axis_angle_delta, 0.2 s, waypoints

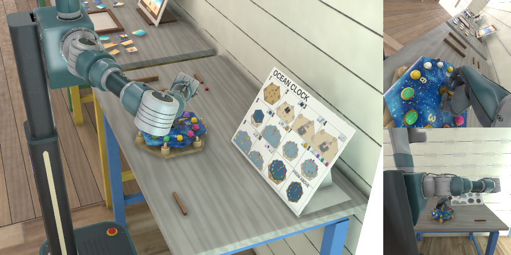R 339 -129 58, 2 0 -100, 1 100 0, 12, tips 18 28 107, 18 66 108, 7 43 74, -10 41 66, -22 39 59. Base. Camera -152 -1587 1049, 30 78 -55, 93 -36 0

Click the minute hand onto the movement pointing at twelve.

position: -0.1 0.0 -0.1; gripper: 0.5; thumb: 0.0 0.5 0.0; index: 0.0 -0.5 0.0; middle: 0.0 0.0 0.0; ring: 0.0 0.0 0.0; little: 0.0 0.0 -0.1
base: 0.0 0.0 0.0
